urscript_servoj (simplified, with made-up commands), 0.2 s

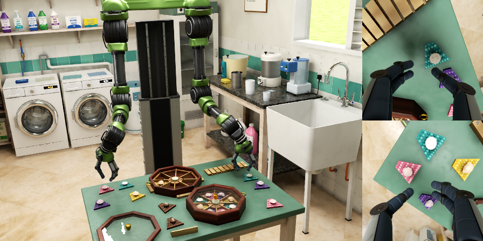R joints 7 2 84 -36 -104 -68, 432 -329 921, 0 0 -100, 54 84 0, 35, tips 0 -27 145, 12 25 147, -12 25 147. L joints 12 -5 86 -35 -60 -116, 445 356 888, 0 -1 -100, 44 90 -1, 35, tips 0 27 145, 12 -26 146, -12 -26 147. Torso joints 834. Base. Camera 2063 -218 1747, -93 15 -33, 17 98 -4
right: servoj([0.1266, 0.0395, 1.4734, -0.6367, -1.8069, -1.1871])
right: rq_move(184)
right: set_thumb([0.000, -0.027, 0.145])
right: set_index([0.012, 0.025, 0.147])
right: set_middle([-0.012, 0.025, 0.147])
left: servoj([0.2172, -0.0819, 1.5080, -0.6139, -1.0386, -2.0251])
left: rq_move(183)
left: set_thumb([0.000, 0.027, 0.145])
left: set_index([0.012, -0.026, 0.146])
left: set_middle([-0.012, -0.026, 0.147])
set_torso([0.834])
set_base([0.000, 0.000, 0.0000])

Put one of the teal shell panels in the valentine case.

right: rq_move(182)
right: set_index([0.012, 0.026, 0.147])
right: set_middle([-0.012, 0.026, 0.147])
left: servoj([0.2936, -0.0302, 1.4329, -0.6396, -1.0384, -1.9829])
left: set_index([0.012, -0.027, 0.146])
left: set_middle([-0.012, -0.025, 0.147])
set_base([0.000, 0.000, -0.0004])
